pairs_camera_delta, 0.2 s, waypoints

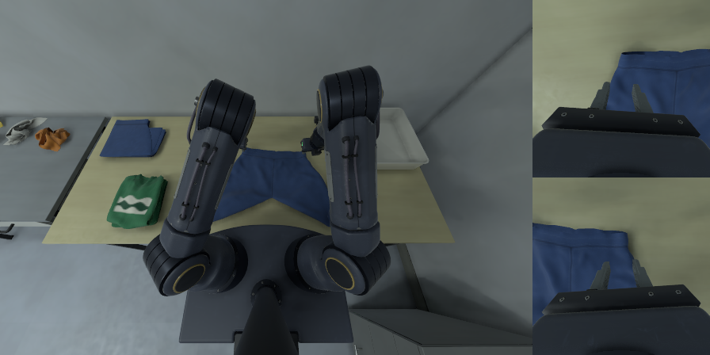R 202 -125 837, -3 15 99, 99 -10 5, 40. L -133 -140 846, 5 15 99, 98 17 -7, 40. Base. Head 0 62. Camera 814, 0 -47 -88

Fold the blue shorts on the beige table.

R: position x=-12 y=-20 z=+35 rotation rx=+1.4 ry=+1.6 rz=+4.2 | L: position x=+21 y=-22 z=+37 rotation rx=+1.4 ry=-1.4 rz=-3.8 | base forward=+0 left=+0 turn_left=+0.0 | head pan=+0.1 tilt=-0.2
